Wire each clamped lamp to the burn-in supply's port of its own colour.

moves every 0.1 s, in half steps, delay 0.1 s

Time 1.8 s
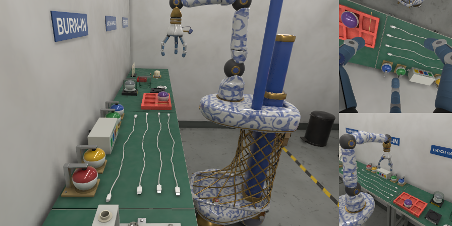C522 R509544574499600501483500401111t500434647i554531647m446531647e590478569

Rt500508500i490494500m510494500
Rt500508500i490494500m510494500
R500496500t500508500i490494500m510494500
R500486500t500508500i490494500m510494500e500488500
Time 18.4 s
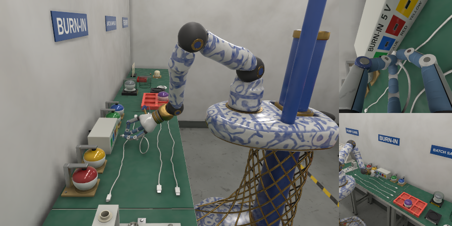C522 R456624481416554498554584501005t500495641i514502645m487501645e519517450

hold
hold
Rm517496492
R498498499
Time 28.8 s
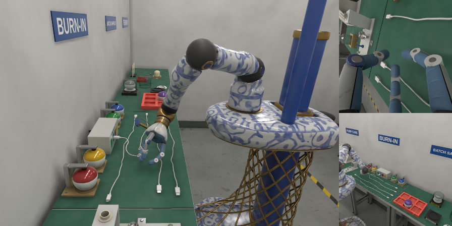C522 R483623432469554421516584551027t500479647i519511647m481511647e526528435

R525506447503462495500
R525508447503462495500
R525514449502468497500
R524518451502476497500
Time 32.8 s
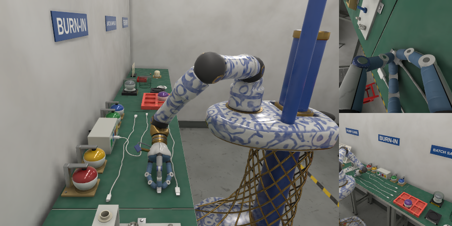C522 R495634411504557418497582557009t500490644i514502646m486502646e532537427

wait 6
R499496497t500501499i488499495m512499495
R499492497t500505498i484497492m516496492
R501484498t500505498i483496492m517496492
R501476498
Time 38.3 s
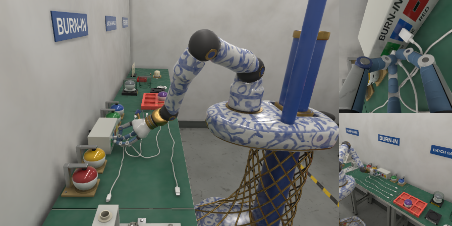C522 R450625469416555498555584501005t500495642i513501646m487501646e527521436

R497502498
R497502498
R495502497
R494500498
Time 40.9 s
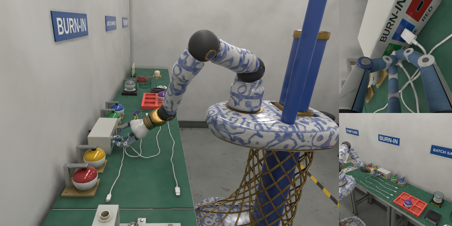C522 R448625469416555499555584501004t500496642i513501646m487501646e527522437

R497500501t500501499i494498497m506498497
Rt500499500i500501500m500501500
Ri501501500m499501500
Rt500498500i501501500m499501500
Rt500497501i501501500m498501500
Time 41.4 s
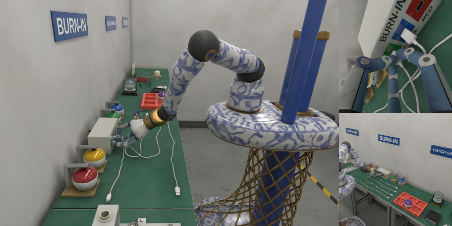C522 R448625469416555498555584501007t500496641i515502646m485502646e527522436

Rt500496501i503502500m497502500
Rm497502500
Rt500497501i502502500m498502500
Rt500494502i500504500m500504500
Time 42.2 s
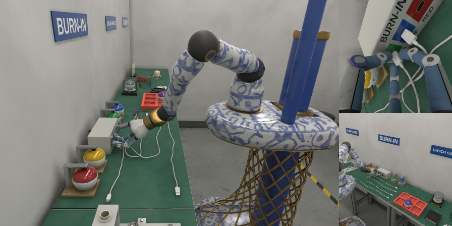C522 R448625469416554498554584501019t500484645i517507646m483508646e527522436

R515504503499498516500t500498501i500503501
R515504503499498519500
R515502503499498519500
R512502503500500514500
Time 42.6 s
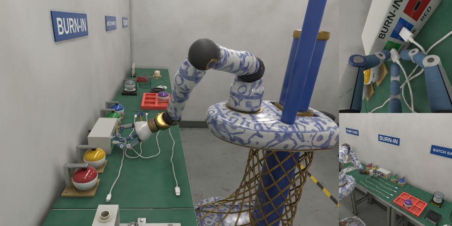C522 R451625469411546497546589501022t500482646i517509647m483509646e527529433

R511500502500500510500
Re496508502
hold
R499500502499500502500
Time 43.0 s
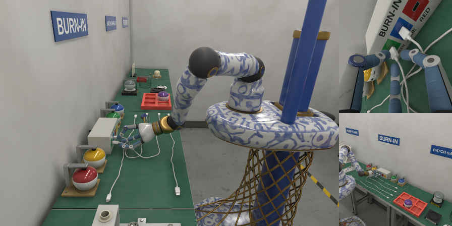C522 R453625469407538496538593502022t500481647i516510647m483509646e528533432

Rt500503500i498498500m502500500
Rt500505500i496497500m504499501
Rt500505500i496497500
Rt500505500i496497500m504498500
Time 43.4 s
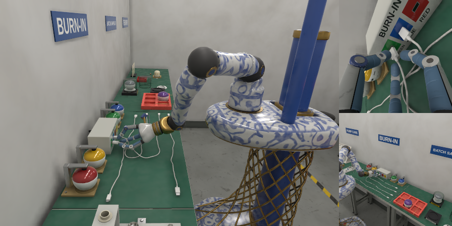C522 R453625469407537496537593501018t500484647i515509647m485509646e527534432

Rt500502499i497498498m503498498
Rt500508496i489493494m511493494
Rt500514493i482490489m518489489
R497500501t500516491i481489487m520489487
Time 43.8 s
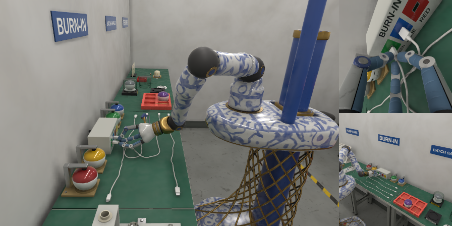C522 R453625469407537496537593501009t500488646i510506646m488507646e527534432

R493500500t500507497i488494493m513494493
R491500499t500501500i495498498m506498498
R488500499t500499501i498500500m503500500
R486500500i497500499m504500499
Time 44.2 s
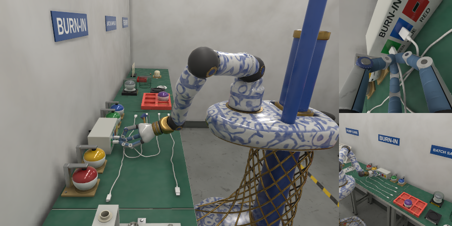C522 R453625469407537496537593501000t500494643i507503644m492502644e527534432

R483500500i496499498m505499498
R483500500i496498498m505499498
R486500500t500501500i495498498m505498498
R486500500t500501500
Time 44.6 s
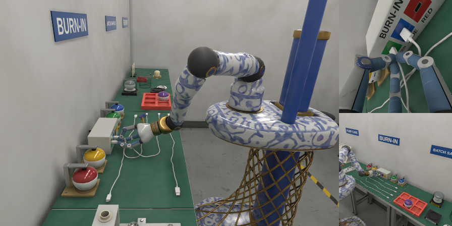C522 R451625469407537496537593501000t500494644i508503644m491504644e527534432

R483500500
R480500501
R478500500
hold
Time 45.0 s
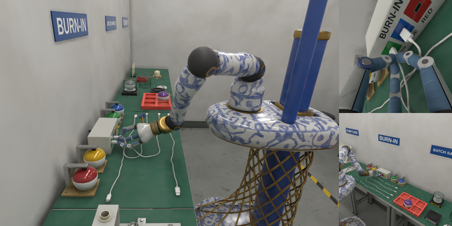C522 R451625469407538496538593501000t500494644i508504644m491504644e527534432

R478500500
Rm505498499
Rt500499500
hold
R486500500
R493500500
R497500501t500497501i499500500m502500500
R504500501t500492502i504503501m496503501
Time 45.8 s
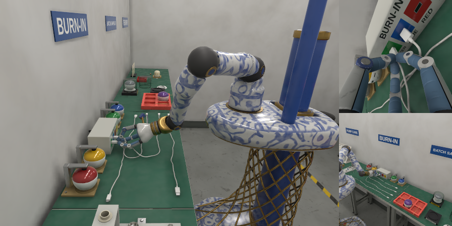C522 R451625469407537496537593501001t500493644i508504644m491504645e527534432

R512500501t500489502i508505502m493505502
R519498501i508506502m492505502
R531488497500496500500i508505502
R540478491501492498500t500498500i505504501m498502500
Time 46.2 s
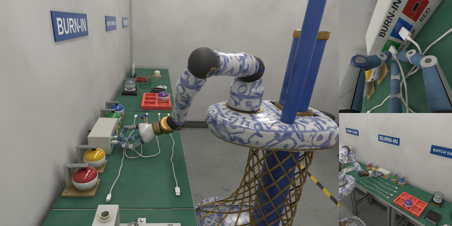C522 R453625469407537496537593501017t500483646i514507646m486508646e528534431

R547478474504480498500i502502500
R549484456504468498500i499500500e515488489
R549488449505462496500
R548492448503460495500t500497500i501500500m498501500
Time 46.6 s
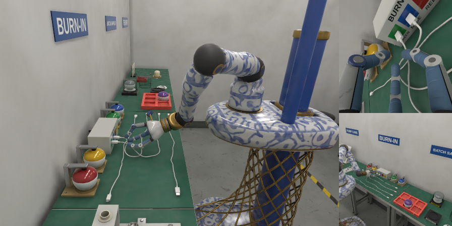C522 R463621464409539484538592508023t500481646i518511647m484510646e531531429

R544496450503460495500
R539500454503460495500t500498500m498501500
R538502456503460495500
R536504459504462498500
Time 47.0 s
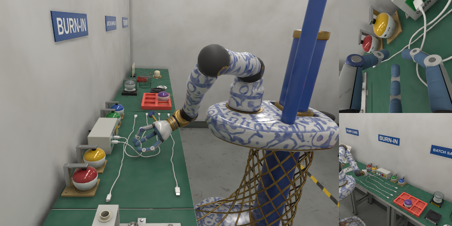C522 R472620454417542464537591521026t500478646i519511647m482510646e534531426

R534504461504462498500
R534504461503460495500
R533504459503460495500
R534504458503462495500
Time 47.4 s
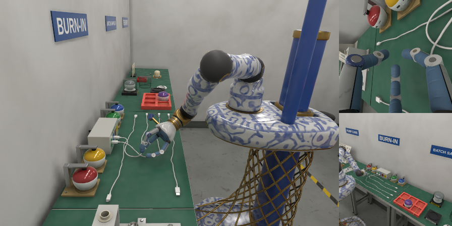C522 R481621443434546441531588535027t500478646i519511647m482511646e536535424

R534504458503462495500
R533504459505462496500
R534504458505460496500
R535504456503460495500
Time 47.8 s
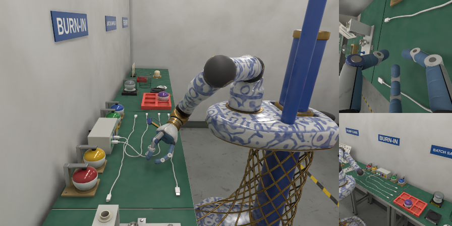C522 R489622434454551427522586546027t500478646i519511647m482511646e539538421

R534504458503462495500
R534504458503462495500
R536506454503462495500
R536510454503462495500
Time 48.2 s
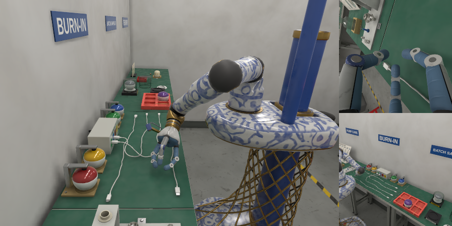C522 R496623425475554420512584553027t500478646i519511647m482511646e543541418

R535514456504468498500
R533516459504474498500
R528514466501482498500
R520512478501490498500
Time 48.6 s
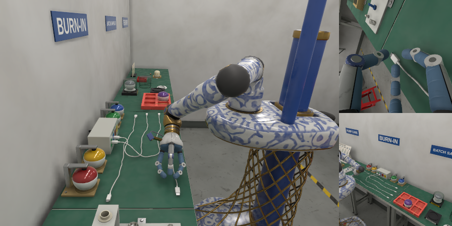C522 R506626414499557418499582557027t500478646i519511647m482511646e548544415

R510506490500496500500
hold
hold
hold
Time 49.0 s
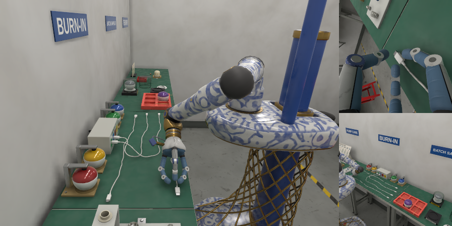C522 R508628411503557418497582557027t500478646i519511647m482511646e550544414

R501502498
R503504495
R506506495
R507506493501498498500
R507506493
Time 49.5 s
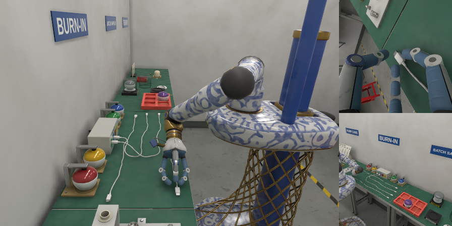C522 R509629410503557418497582557027t500478646i519511647m482511646e551545414

R506506495
R506506495
R506506495
R506508495
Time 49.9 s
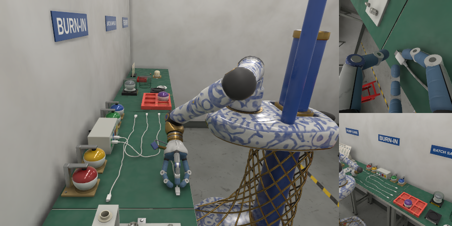C522 R511630409504558418497582557027t500478646i519511647m482511646e552545414

R502510497
R500510500
R500510500
R500510500
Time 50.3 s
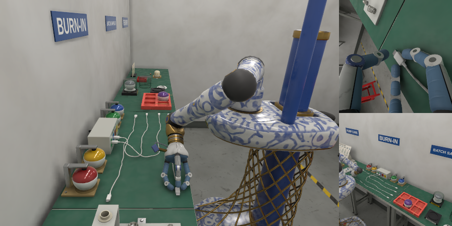C522 R511632408504558418497582558027t500478646i519510647m482511646e552546413

R500498500i500501500
Ri500503500
hold
Ri500501500
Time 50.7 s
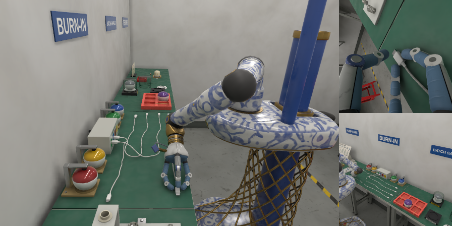C522 R511633408504558418497582558027t500478646i519510646m482510646e552546413

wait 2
R500504500t500503500i498500500m502499500
R500508500t500508500i493497500m507496500
R500508500t500502500i499500500m501500500
R501508498t500504498i494498498m506498498
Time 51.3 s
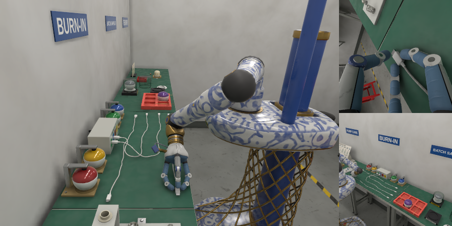C522 R511633409504557418497582557019t500483647i516507646m484507646e552547414

R501508498t500506497i491497496m509497496
Ri491498497
R500506500
hold
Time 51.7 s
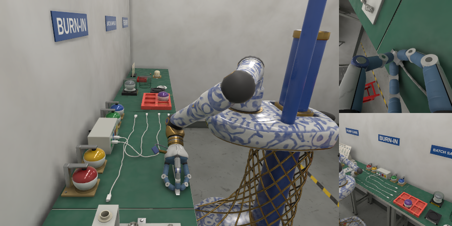C522 R511634408504558418497582557011t500489644i514504645m486504645e552547414

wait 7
R501498498t500501500i491500497m509499497
R501492498t500504498i487498494m513497494
R501484498t500505498i486497494m514496494
R500478500t500504498m514496493
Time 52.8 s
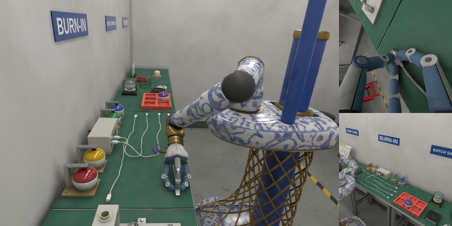C522 R511634408504558418497582558009t500491643i514504645m486504645e552547414

R500470500i487497494
R500466500
R500468500
R500476500
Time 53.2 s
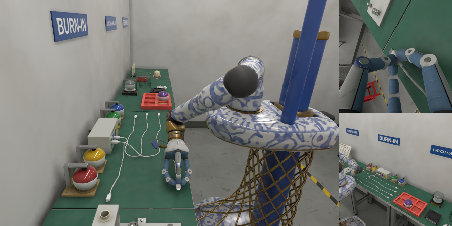C522 R511628408504558418497582558006t500494641i514503644m487502645e553542413

R500486500
hold
hold
hold
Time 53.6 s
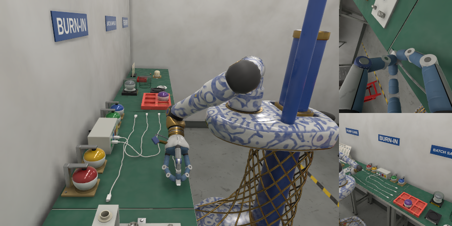C522 R511624408504558418497582558006t500494641i514503644m487502645e554540413

hold
R492492519498506499500
R480486540500514500500
R469478563500524500500
R463474579499530502500e459494521
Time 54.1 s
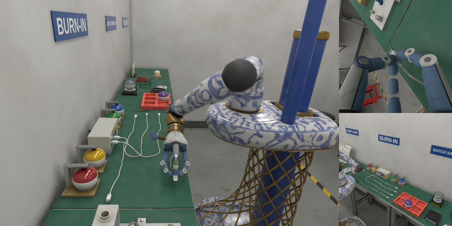C522 R508622414498558418501582557006t500494641i514502644m487502645e551539414

R460476587499534502500e458500522
R461484585499536502500e456500525
R465492580499536502500
R465496576500536500500
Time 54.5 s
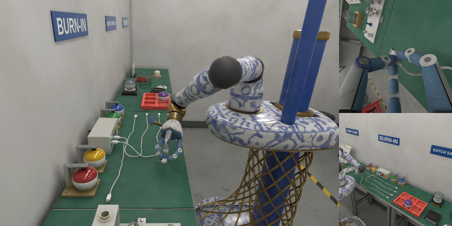C522 R499618432477557421515582555006t500494641i514502644m487502645e542538419

R466500574500536500500
R465502573499536502500
R466502571499536502500
R466502571499538502500
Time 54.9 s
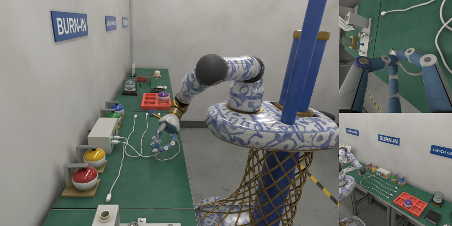C522 R491618448457556429528583548006t500494641i514502644m487502645e533538426

R467502572500536500500
R466502574500536500500
R466502571501536503500
R467502569501536503500
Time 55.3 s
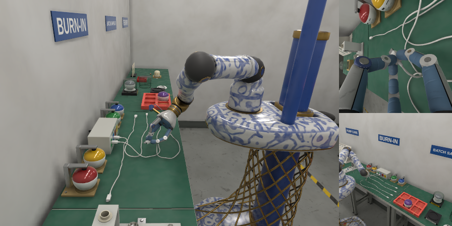C522 R483619464439555442539584538006t500494641i514502644m487502645e525538433

R467502569500538500500
R466502571500536500500
R466502571500536500500
R465502568501536503500
